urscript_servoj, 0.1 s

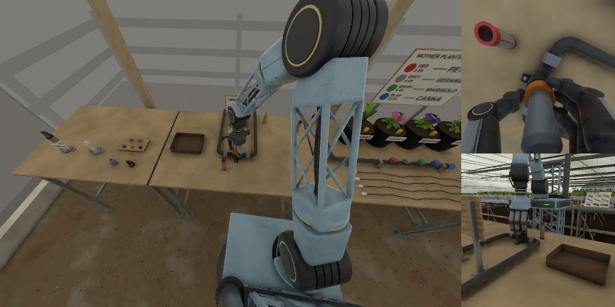R joints -16 31 11 117 -11 32 13, 577 248 75, 1 0 -100, 92 38 1, 51, tips 0 -35 175, 30 23 176, 0 39 179, -30 25 176. Torso joints 494. Camera 13 213 815, 58 8 -81, 13 -99 0
servoj([-0.2853, 0.5438, 0.1982, 2.0508, -0.1994, 0.5584, 0.2347])
rq_move(170)
set_thumb([0.000, -0.035, 0.175])
set_index([0.030, 0.023, 0.176])
set_middle([0.000, 0.039, 0.179])
set_ring([-0.030, 0.025, 0.176])
set_torso([0.494])

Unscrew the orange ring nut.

servoj([-0.1812, 0.5582, 0.3195, 2.0436, -0.3043, 0.5860, -0.1326])
rq_move(195)
set_thumb([0.000, -0.008, 0.167])
set_index([0.030, 0.017, 0.174])
set_middle([0.000, 0.014, 0.173])
set_ring([-0.030, 0.018, 0.174])
